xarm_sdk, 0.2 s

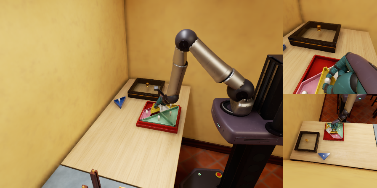R 450 -274 103, 53 -17 -83, -29 -96 0, 3, tips 15 33 124, 16 59 126, 6 44 65, -10 42 58, -22 41 52. Base. Camera 479 767 834, 6 -85 -52, -100 -6 -2
arm.set_servo_cartesian([450.2, -273.9, 102.5, 179.7, -33.8, -17.0])
arm.set_gripper_position(31)
arm.move_thumb(15.0, 33.1, 124.2)
arm.move_index(15.7, 58.7, 125.8)
arm.move_middle(6.3, 44.5, 64.8)
arm.move_ring(-10.3, 42.1, 57.6)
arm.move_little(-21.7, 41.3, 52.1)
base.move(0.0, 0.0, 0.0)

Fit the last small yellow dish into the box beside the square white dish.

arm.set_servo_cartesian([448.2, -272.7, 96.8, 179.7, -33.8, -17.2])
arm.set_gripper_position(3)
arm.move_thumb(15.9, 40.7, 122.3)
arm.move_index(16.9, 50.6, 123.1)
arm.move_middle(6.2, 44.4, 64.1)
arm.move_ring(-10.4, 42.0, 57.8)
arm.move_little(-21.2, 41.0, 52.0)
base.move(-0.1, -0.2, 0.0)
